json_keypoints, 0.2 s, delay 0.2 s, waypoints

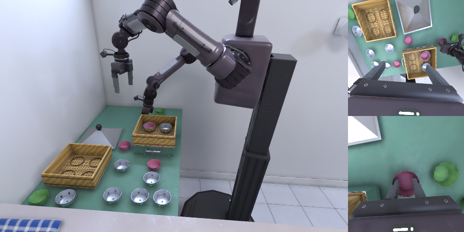R 614 -150 46, 24 7 -97, 26 -97 0, 35. L 560 136 396, 0 0 -100, 0 -100 0, 110. Base. Camera 65 900 715, 26 -84 -47, -95 -32 3
{"right": {"points": [585.2, -158.4, 162.3, 607.2, -123.8, 46.2, 621.7, -177.1, 46.2]}, "left": {"points": [560.6, 136.1, 515.7, 560.3, 71.2, 395.7, 560.4, 201.2, 395.7]}, "base": [0.0, 0.0, 0.000]}

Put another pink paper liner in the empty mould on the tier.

{"right": {"points": [545.1, -137.2, 247.4, 566.6, -102.1, 131.2, 581.2, -156.9, 131.2]}, "left": {"points": [559.9, 136.4, 516.0, 559.8, 71.5, 395.9, 559.8, 201.5, 396.0]}, "base": [0.1, 0.0, 0.000]}
